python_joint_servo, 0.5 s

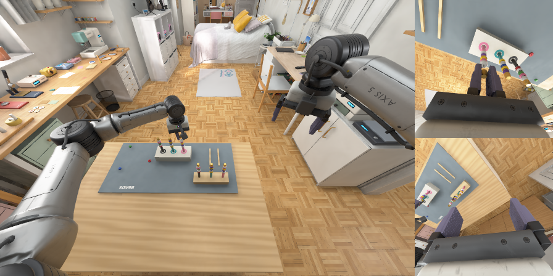R joints 111 5 -97 54 -70 98 -131, 624 -13 431, 0 0 -100, 0 -100 0, 94. L joints 77 59 -79 89 83 -90 75, 555 406 190, 0 0 -100, -71 70 0, 13. Torso joints 377. Base. Camera 226 41 704, 56 35 -75, 53 -85 0
right.servo_j([1.943, 0.088, -1.702, 0.945, -1.214, 1.710, -2.284])
right.gripper.move(0.094)
left.servo_j([1.336, 1.024, -1.375, 1.546, 1.452, -1.565, 1.306])
left.gripper.move(0.013)
torso.move(0.377)
base.move(0.000, 0.000, 0.000)

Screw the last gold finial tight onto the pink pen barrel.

left.servo_j([1.313, 1.023, -1.341, 1.547, 1.441, -1.575, 2.325])
left.gripper.move(0.000)
